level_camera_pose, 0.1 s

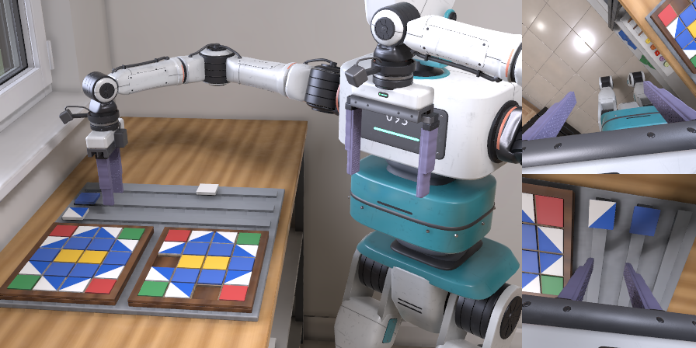R -361 721 1502, 1 100 -1, 13 1 99, 57. L 202 504 1094, 0 100 0, -73 0 68, 128. Base. Camera 787, -1 41 91, 100 2 0
R410680625501600499513501599057 L551626523500600500427500568128 B500500500

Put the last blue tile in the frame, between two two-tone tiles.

R400680633500600500513500599057 L550626523
